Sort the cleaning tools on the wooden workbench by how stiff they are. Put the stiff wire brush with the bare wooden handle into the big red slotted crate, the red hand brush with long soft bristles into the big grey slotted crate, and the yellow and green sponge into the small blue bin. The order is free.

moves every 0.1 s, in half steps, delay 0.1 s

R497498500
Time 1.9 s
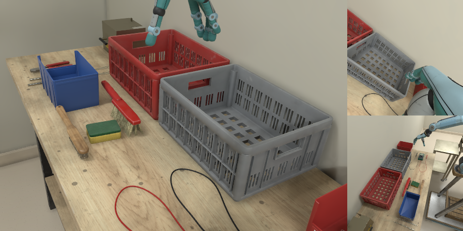C531 R505548410500600500586500551096t515488623i521606624m504606625r487607622l472604602e399465360

R491506505500496500500
R483518514500488500500
R470538529500478500500
R456556541500466500500
R444572551500458500500
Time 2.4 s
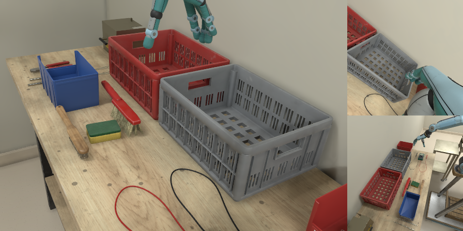C531 R503551412500600500583500555096t515488623i521606624m504606625r487607622l472604602e400465361

R438580557500454500500
R436584561500452500500
R435584562500450500500
R435584562502450499500
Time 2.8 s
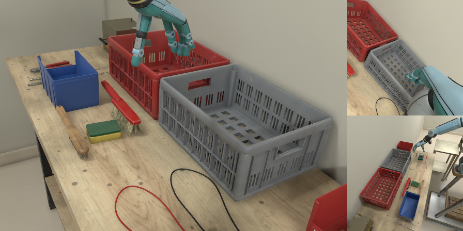C531 R494564421500600499567501574096t515488623i521606624m504606625r487607622l472604602e403465363

R434584561502450499500
R434584561502450499500
R435584559500450500500
R436584561501450502500
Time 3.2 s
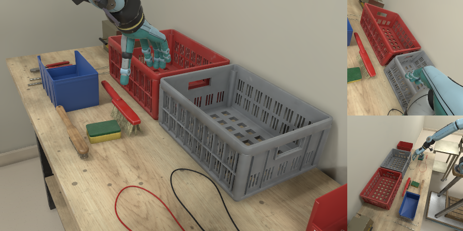C531 R483578431500600500543500590096t515488623i521606624m504606625r487607622l472604602e411467366

R436584561501450502500
R435584562501450502500
R434584561500450500500
R434584561500450500500
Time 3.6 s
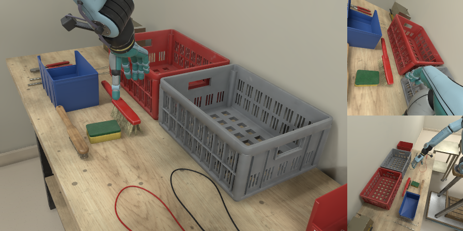C531 R473593442500600500516500599096t515488623i521606624m504606625r487607622l472604602e423472371

R434584561502450499500
R436584561503450500500
R436586561501450502500
R438590560500452500500e571568566
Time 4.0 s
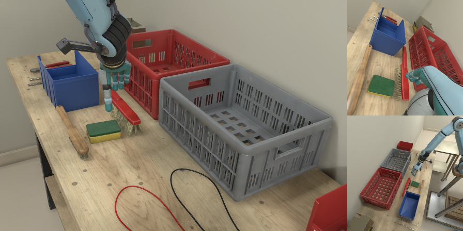C531 R463607452500600500487500599096t515488623i521606624m504606625r487607622l472604602e436480377

R440596555500456500500e568574568
R452590545500464500500e563572560
R465576530500476500500e554564543
R480550517502486499500e538544525
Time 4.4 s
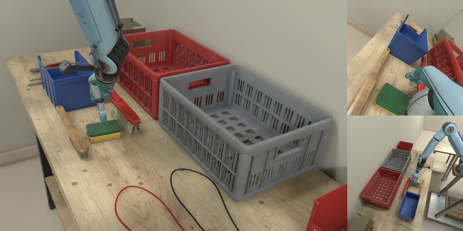C531 R453623461500600500462500592096t515488623i521606624m504606625r487607622l472604602e448492388

R490526506
hold
hold
hold
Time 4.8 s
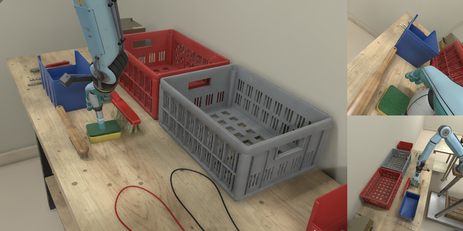C531 R451629464500600500456500590096t515488623i521606624m504606625r487607622l472604602e453497391

hold
hold
hold
R499496498
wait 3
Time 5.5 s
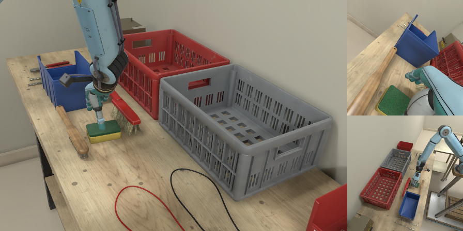C531 R451629464500600500456500590096t515488623i521606624m504606625r487607622l472604602e453497391

R496526498t500502501i500498501m500498500r500498500l500499501
R496552498t500505501i500495501m500494500r500495500l500496502
R496568498t500508501i500492501m500491500r500491500l500494503
R497562500t500510501i500490500m500490500r500490500l500493504
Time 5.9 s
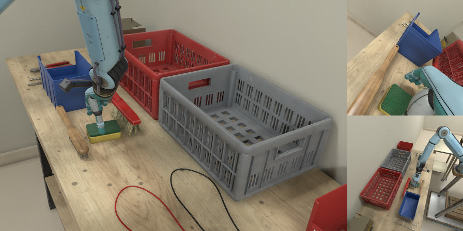C531 R450634463500600500456500590095t515492624i521602625m504602625r488603622l472601604e456500391

R499540498t500511500i500490500m500490500r500489500
Rt500511500i500490500m500489500r500489500l501495502
R499504498t500511500i500490500m500489500r500489500l501494502
Rt500511500i500489500m500489500r500489500l500492502
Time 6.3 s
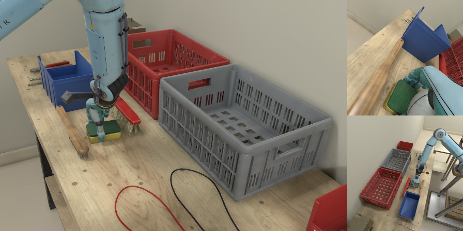C531 R450641463500600500456500590069t515505624i521589625m504589625r488589622l472594607e463508390

Rt500511500i500489500m500489500r500489500l500491502
Rt500503500i500499500m500500499r500496500l500491501
Rt500508500i500497500m500499500r500497500l500492500
R499496498t500513499i500495500m500498500r500497500l500494500
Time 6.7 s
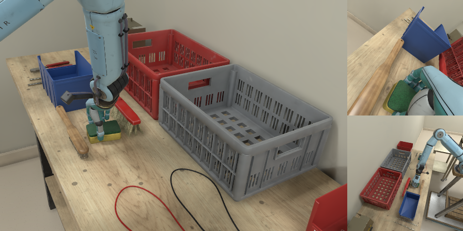C531 R450641463500600500456500590057t515510625i521582626m504582625r488580622l473583609e464508390

R499490498
R499478498t500512498i500493499r500496500l500498500
R497456500t500511498i500493499m500495499r500495500l500497500
R497438500t500511498i500493499r500495500l500496500e441440509
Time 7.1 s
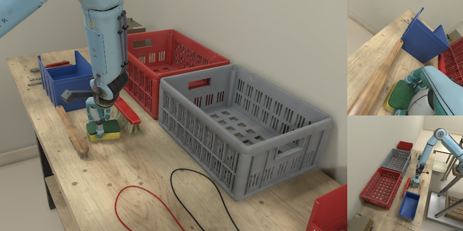C531 R450639463500600500456500590047t515517624i521579625m504580625r487578622l472578609e463507390

R497426500t500510499i500493499m500495499r500495500
R497428500t500510499r500495499l500497500
R499448498i500493500m500496500
Rt500510499l500498500
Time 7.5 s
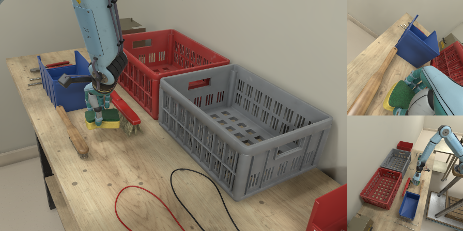C531 R450628463501600500456500590042t516519624i521576625m504576625r487574622l472574609e453497391

R500490500t500508499i500495500r500496500l500498500
Rt500506499r500495500l500498500
Rt499505500m500497500l500498500
Rt499504500i500497500m500498500
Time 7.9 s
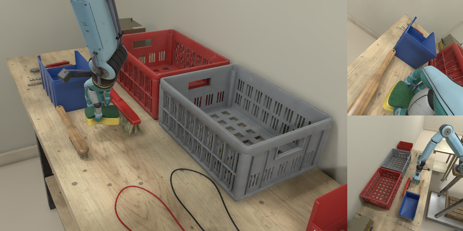C531 R450626463500600500456500590040t516519624i521575626m504575625r487573622l472572609e450494391

R497488500t499503500i500498500
R497468503
R488444513500498500500l500499500
R477420531500496500500
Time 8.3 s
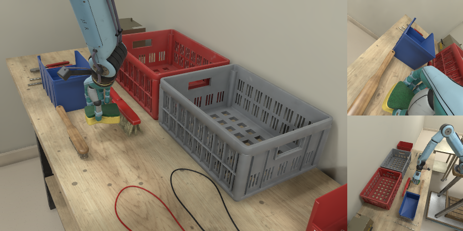C531 R450623464500600500456500590044t516515625i521575626m504575625r487571622l472571609e449493391

R459412554500492500500
R444418578500490500500t500506499
R433432593498488501500
R426444604498488501500e438494557
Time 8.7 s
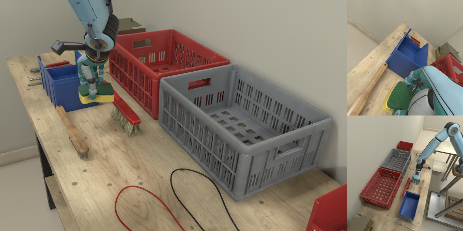C531 R444610473500600500452500588045t516515625i521575626m504575625r487571622l472570609e438486393

R423454607500486500500e443502563
R420466612502486499500t499506500
R419478614502486499500
R419488614500486500500
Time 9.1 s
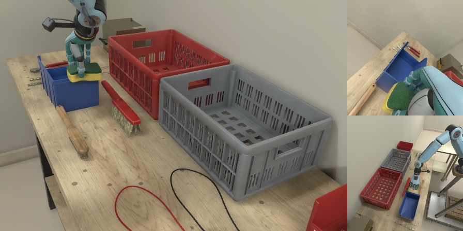C531 R431603491500600500446500584046t516514625i521575626m504575625r487571622l472570609e428486403

R419494614500486500500
R419496614500486500500
R422508611503486500500e462552581
R425526605503486500500e467562584
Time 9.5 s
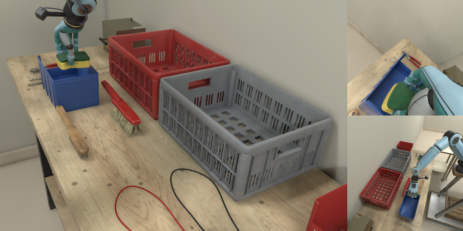C531 R418602511500600499439501579046t516513625i521575626m504575625r487571622l472570609e422492416

R437558586503488500500
R458592558
R475618530
R489632509
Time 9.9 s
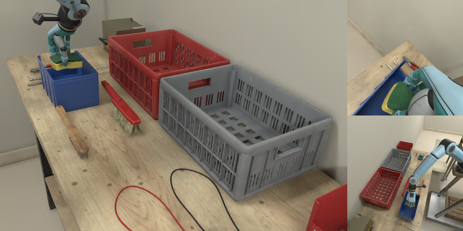C531 R409613525500600500434500575046t516513625i521575626m504575625r487571622l472570609e419503429

R496626501500500500500
R500612497
R500586497
R499560498e516542518
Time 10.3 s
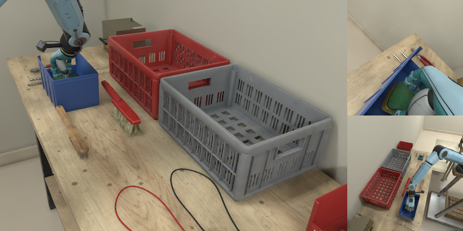C531 R408633526500600499434500575046t516513625i521575626m504575625r487571622l472570609e424516437

R499536498e508526512
Re502512506
hold
hold
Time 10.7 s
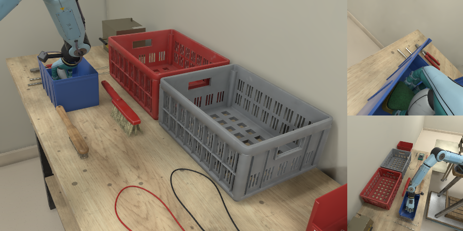C531 R408640526500600500434500575046t516513625i521575626m504575625r487571622l472570609e426522439

R500498497
Rt499502500i500503500m500504500r500503500l500505501
R500496497t499493500i500511500m500512500r500514500l500515501
R499494498t499488500i500516500m500517500r500521500l499522498
R499482498t500489499i500514499m500515499r501519499l501516497
R499464498t500492499m500508500l501508498
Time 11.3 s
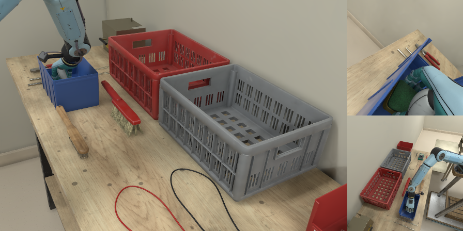C531 R408640525500600500434500575063t515507625i521586626m504585626r487584622l472585610e427522439

R499432498t500497499i500503499r500503499
R500402497l500501500
R502378490500506500500l500502499e463416458
R506368479500514500500e458404446
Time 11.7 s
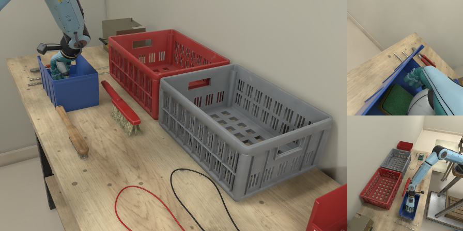C531 R408631526500600500434500575078t515500624i521594625m504593626r487594621l472593608e425516436

R513378454500530500500
R523400432500546500500
R531434414500560500500
R533464407500566500500
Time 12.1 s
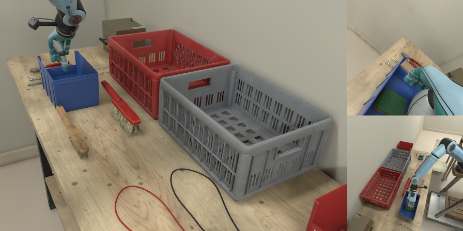C531 R410611520500600500445500584078t515500624i521594625m504593626r487594621l473592608e419499426

R535484403500570500500
R535494400500570500500
R537498399499570498500
R535500398497568500500
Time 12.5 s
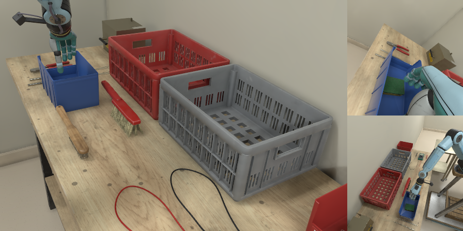C531 R416607505499600501481499598078t515500624i521594625m504593626r487594621l473592608e420487411

R535502400497568500500e552484428
R534506402499568498500
R534516402499570498500
R532526403499570498500
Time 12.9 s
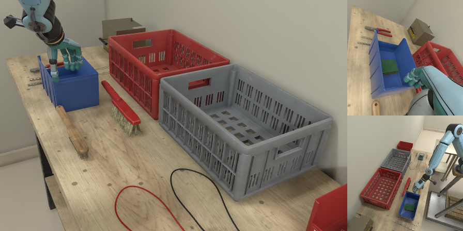C531 R422607488500600500521500598078t515500624i521594625m504593626r487594621l473592608e430484398

R533542404500570500500
R533554404500568500500
R533568407500566500500e538534522
R531576414499560498500
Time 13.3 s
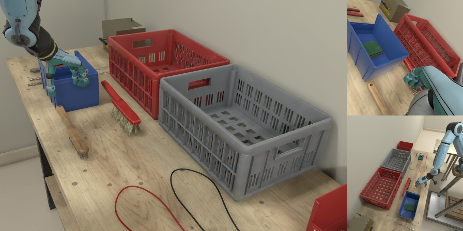C531 R428613472500600500558500582078t515500624i521594625m504593626r487594621l473592608e432484395

R523574432499548498500
R516564454499532498500
R507540475499518498500
hold
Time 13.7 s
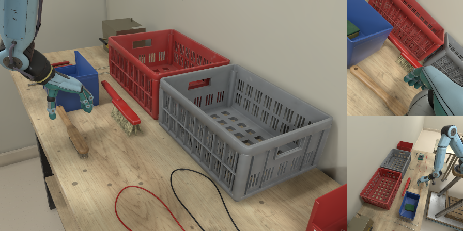C531 R432625460500600501579500561078t515500624i521594625m504593626r487594621l473592608e439491400

R499506496
hold
hold
hold
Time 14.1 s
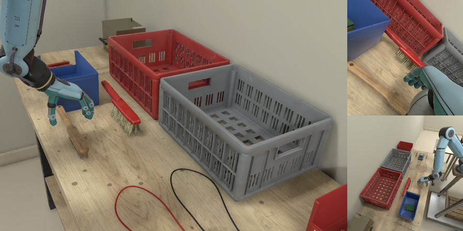C531 R433627459500600500582500558078t515500624i521594625m504593626r487594621l473592608e440493403

R501524502t500505500i500495500m500497499r500496500l500496501
R503546503t500508500i500491500m500493499r500492500l500492501
R501562502t500511500i500489500m500490500r500489500l499490501
R500554500t500511500i500489500m500489500r500489500l499493499
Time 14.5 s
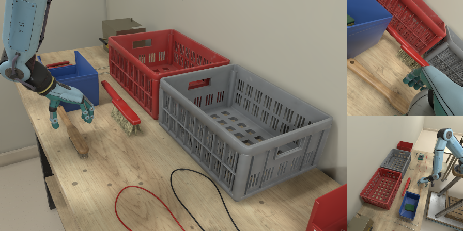C531 R433632459500600500581500558067t515506624i521587625m504589625r487588621l474584611e442496405

R499536498t500511500i500489500m500489500r500489500
Rt500511500i500489500m500489500r500489500l500496499
Rt500510500i500489500m500489500r500489500l500493500
Rt500509500i500489500m500489500r500489500l500490500
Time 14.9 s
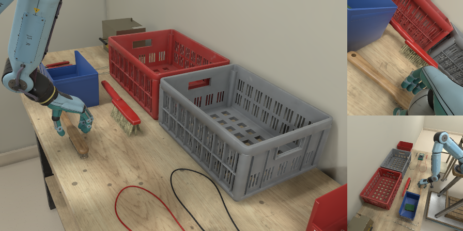C531 R433638459500600500581500558040t515519624i521573625m504575625r487574621l473577609e446503410

Rt500509500i500490500m500489500r500490500l500489500
Rt500509500i500496500m500495500r500496500l500496500
Rt500499500i500499500m501500500r500496500l500496500
Rt501507498i500496499m500499499r500497500l500496500
R500490500t501514495i499492497m500496498e503496492
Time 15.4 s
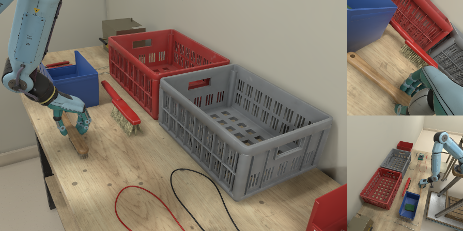C531 R433638459500600500581500558027t515525625i521566626m504566626r487564621l473567609e446503410

R500480500t502521494i499489497m500495498
R500456500r501497499
R497436500t501519495i500488497m500494498l500499500
R497424500
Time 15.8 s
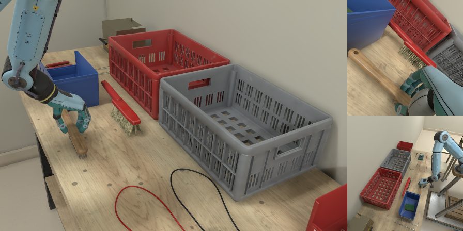C531 R433636459500600500581500558024t516527624i521566625m504566625r487563622l473563609e446501408

R499426498
R499448498r500499500
hold
R499490498
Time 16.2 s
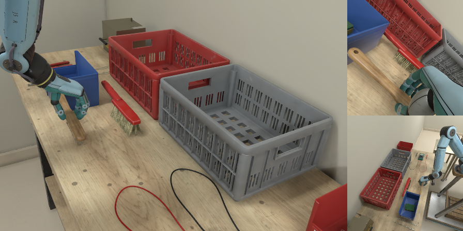C531 R433624459501600500581499558024t516526624i521566625m504566625r488562621l473562609e438491401

hold
hold
hold
R499478498
R499454498
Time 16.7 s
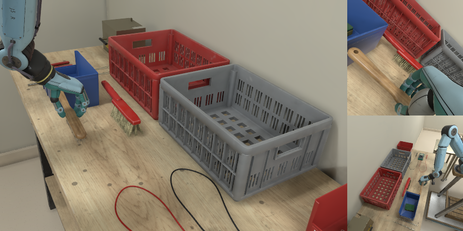C531 R433623459500600500581500558024t516526624i521566625m504566625r488562622l473562609e437490400

R500416500e442436439
R503390503e420422421
R514378519e416426419
R530382537
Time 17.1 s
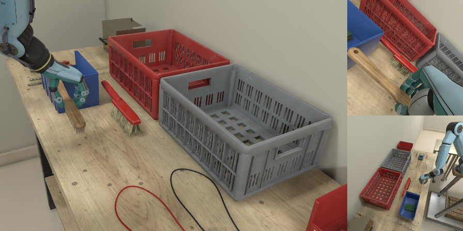C531 R433613459501600500581500558024t516526624i521566625m504566625r488562622l473562609e430481392

R554406565
R572432586
R584456599
R589470605500498500500
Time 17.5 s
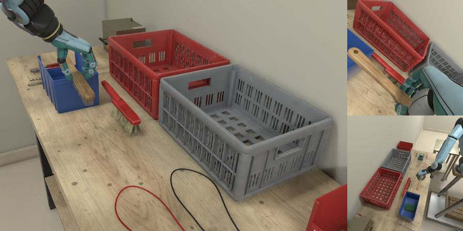C531 R441596468500600500581500558024t516526624i521566625m504566625r488562622l473562609e422475385

R591474607
R592476605
R592476605
R589476605
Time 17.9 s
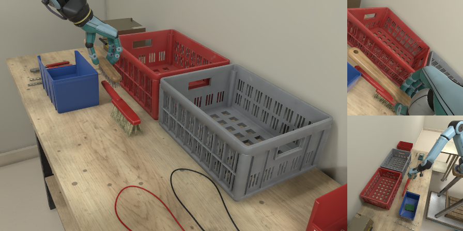C531 R456592486500600499581500559024t516526624i521566625m504566625r488562622l473562609e432482391

R589480605502498499500
R591482607
R591488607
R592492605t500519494r500498499
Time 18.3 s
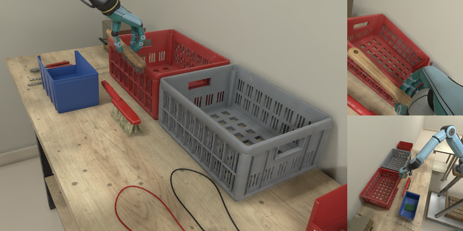C531 R471588504500600499580500559024t516526624i521566625m504566625r488562622l473562609e443493400

R591496607502498499500
R591500607
R588510607
R584526602
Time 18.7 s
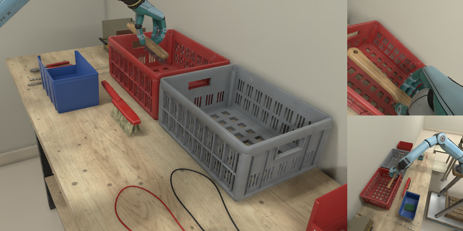C531 R487588522500600499580500560024t515526624i521566625m504566625r488561621l473562609e451510412

R569560583
R554594562502500499500
R536620541t500518495r500499500
R522632528
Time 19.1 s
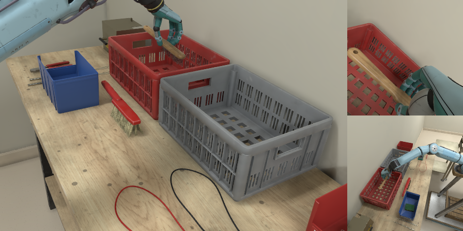C531 R500596536500600499580501560024t515527624i521566625m504566625r488561621l473562609e452531426

R514636519
R509634513
R504622507
R501602502
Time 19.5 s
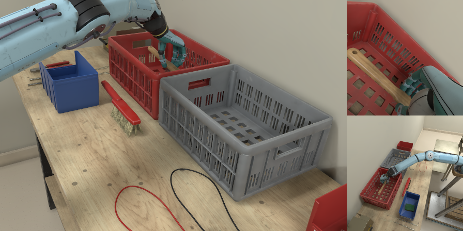C531 R503619541500600500580500560024t514526624i521566625m504566625r487561621l473562609e453548433

R500574500
R499550498
R497526500
hold
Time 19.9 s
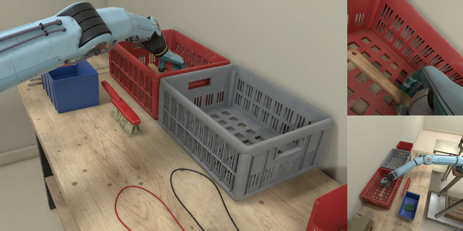C531 R504634541500600500580500560024t514526624i521566626m504566625r487561621l473562609e453557435

Rt502519495m501494498r500500501
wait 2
R497502497t500510498i500494498m500497499r500501500
R497504497t499500500i500501500m499500500r500500499
Rm499501500r500501500l500501500
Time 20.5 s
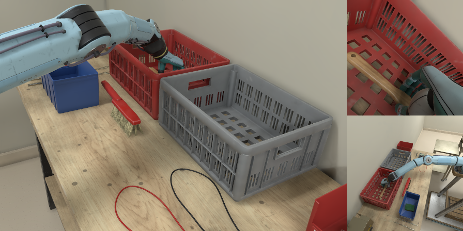C531 R504635541501600500580500560025t515526624i521565626m504565625r488561621l473562609e452558435

R499502498t500500499i500501500
Rt500500499i500501500m500502500r500502501l500502500
R499500498i500502500r500502501l500502500
R497496497t500497500i500505500m500506500r500506500l500506500
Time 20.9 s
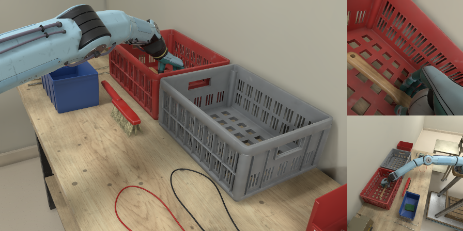C531 R504635541501600500580499560028t515523624i521566625m503566625r487562620l473563609e452558435

R497490497t500493500i500509500m500508500r500514500l500510500
R499480498t501489500i500511500m500511500r500514500l500515500
R499464498t501489500i500511500m501511500r500514501l500516500
R496432495t500490501i500511500m501511500r500512500l500515500
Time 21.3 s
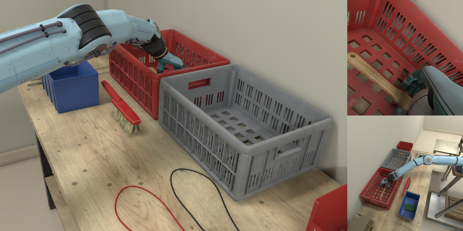C531 R504635541500600500580500560040t514519624i521573626m503573625r487572621l473571609e453557435

R494402490t500490501i500511500m500511500r500512500l501510499
R485378476t500490500i500511500m500511500r500512500l501508498e508400467
R476370463t500490500i500511500m500511500r500511500l500509497e507380454
R463370445l499507497e507364441
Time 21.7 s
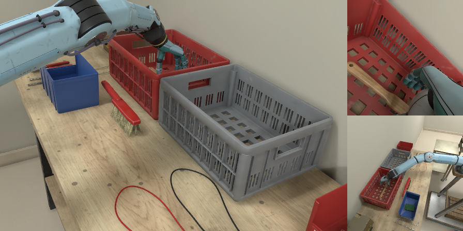C531 R503622540501600500580500560070t515504625i521589626m504589625r487590621l473588609e453548432

R452378433498502501500l499506498e500362431
R443396417
R434416403498504501500
R427440392
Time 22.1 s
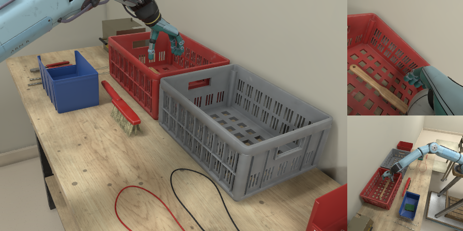C531 R496602530501600500580500560085t515497625i521597626m504596625r487597621l472597606e454525421

R420460384
R416476379498504501500
R415484378
R416494379500504503500
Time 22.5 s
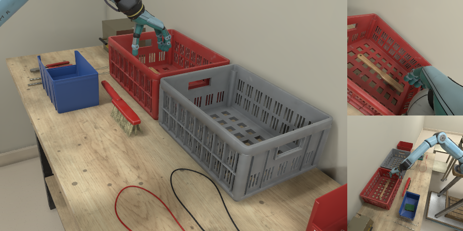C531 R484594512501600500581499558085t515497625i521597626m504596625r487597621l472597606e450504407

R419510382
R433546402498502501500
R448584426498502501500
R470616457
